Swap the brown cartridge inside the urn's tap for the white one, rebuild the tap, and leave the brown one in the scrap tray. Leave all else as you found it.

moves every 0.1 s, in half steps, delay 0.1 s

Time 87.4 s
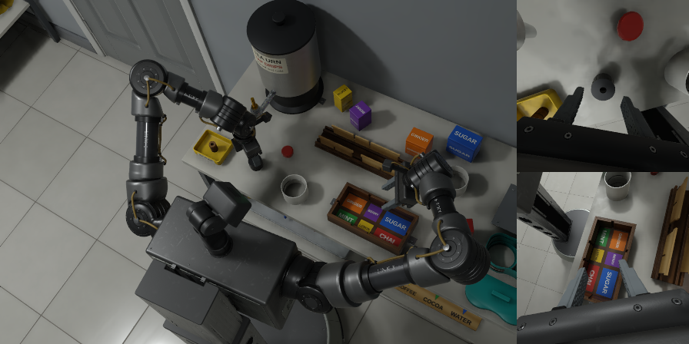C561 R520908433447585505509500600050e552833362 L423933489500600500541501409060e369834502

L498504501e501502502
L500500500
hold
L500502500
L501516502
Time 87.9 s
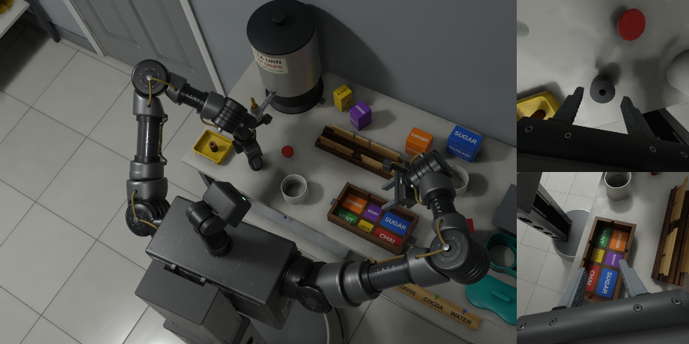C561 R520908433447585505509500600050e553833362 L423934489500600500541500409060e370836503

L500532500
L500542500
L500542500
L500536500
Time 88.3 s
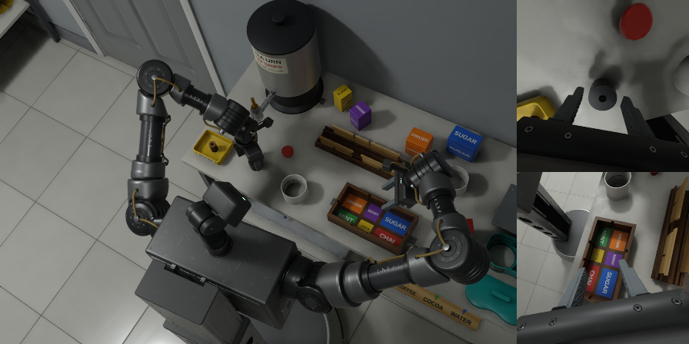C561 R520908433447585505509500600050e553833362 L423941489500600500541500409060e372839505

L500526500
L500514500
hold
hold
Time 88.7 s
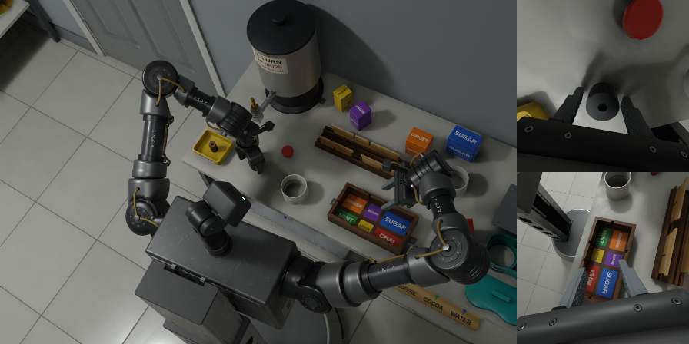C561 R520908433447585505509500600050e553833362 L423945489500600500541500409060e373844507

L499500498498500501460
L499500498498500501460
L500500500500500500460
L500500500500500500460
L500500500500500500460
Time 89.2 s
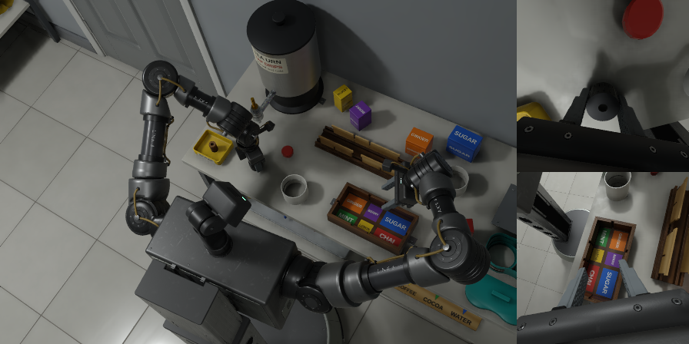C561 R520908433447585505509500600050e553833362 L423945489500600500541500409043e373844507

L500500500500500500490
L500500500500500500490
L500500500500500500490
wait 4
L498478501500498500500
L498454501500494500500
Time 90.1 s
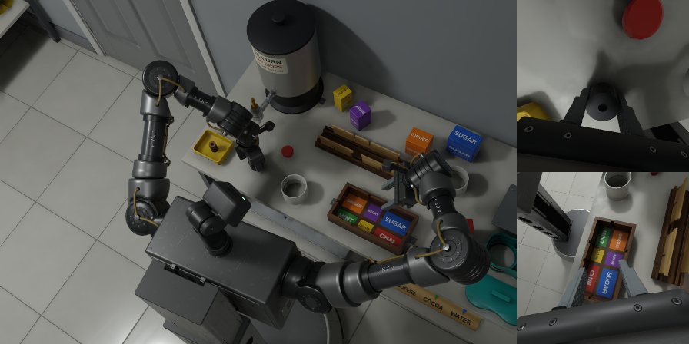C561 R520908433447585505509500600050e553833362 L423945489500600500541500409043e373844507

L500424504500486500500e474444473
L502406508500478500500
L503394516500474500500
L506392522500476500500
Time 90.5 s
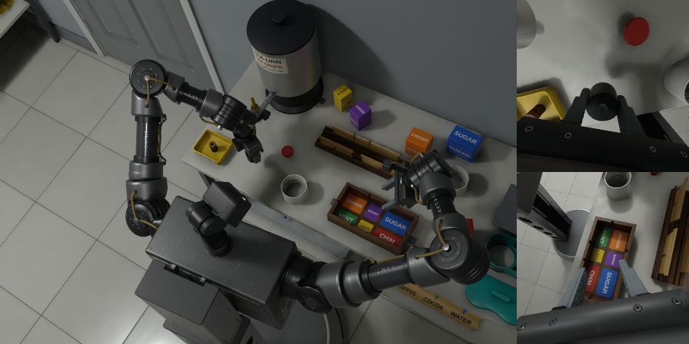C561 R520908433447585505509500600050e553833362 L423932490500600500549500413043e369835502

L507392530500476500500
L507396534500474500500e483448459
L508398540500470500500e493450457
L510402544501466502500
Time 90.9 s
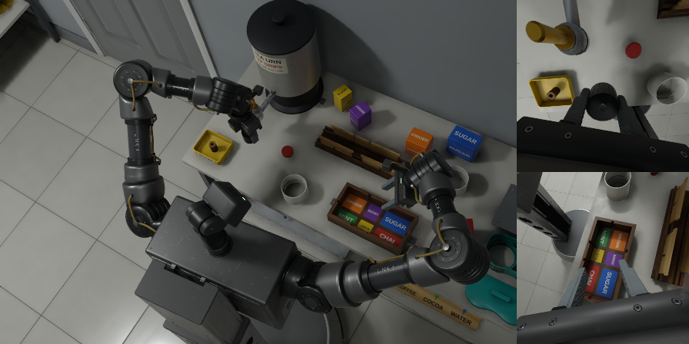C561 R520908433447585505509500600050e553833362 L425908496500600500565499424043e363824495

L510408549501464502500
L511416552500462500500
L513424556500466500500e533470462
L514434558502470499500e545468455
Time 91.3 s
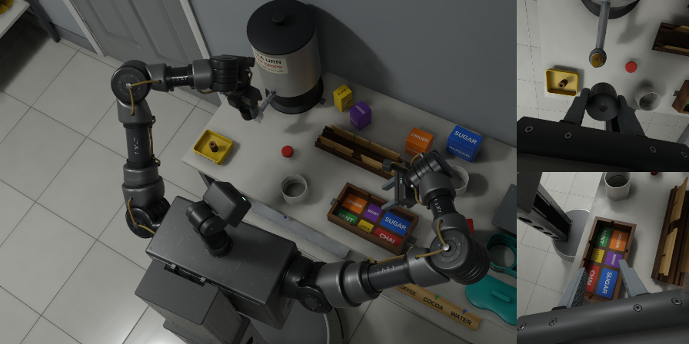C561 R520908433447585505509500600050e553833362 L427890506500600499582499443043e365817488

L513458556503476501500e544480466
L509488547503482501500e535498490
L506520531500486500500
L501536517500490500500
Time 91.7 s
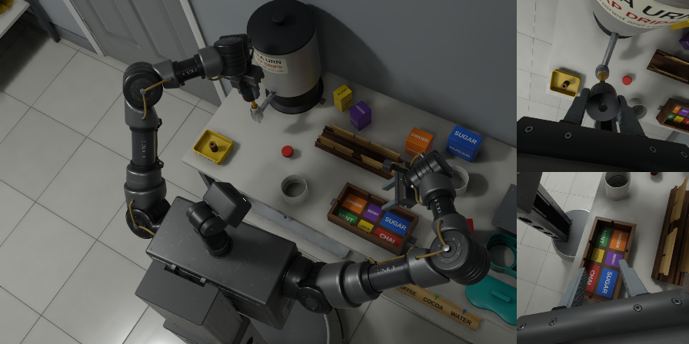C561 R520908433447585505509500600050e552833362 L429883515500600500589500455043e373813482

L501528506500494500500
L500510500
hold
L499500498
